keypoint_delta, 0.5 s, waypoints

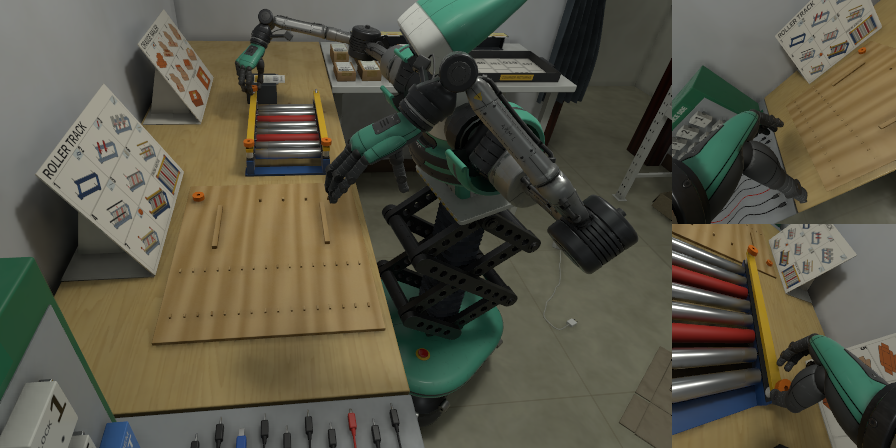R -253 600 1484, -1 100 0, -52 0 -85, 36, tips 14 19 125, 24 70 126, 6 70 126, -10 40 66, -21 39 60. L 69 407 615, 0 100 -1, 99 0 11, 96, tips 15 12 123, 21 -106 124, 4 -106 125, -13 -107 122, -28 -104 102. Base. Camera 710, 3 62 78, 100 -4 0

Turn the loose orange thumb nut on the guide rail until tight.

R467501493495499491506500509t501510499i500500500m500500500r500500499l500500500 L499501498500500501500500501 B500501501
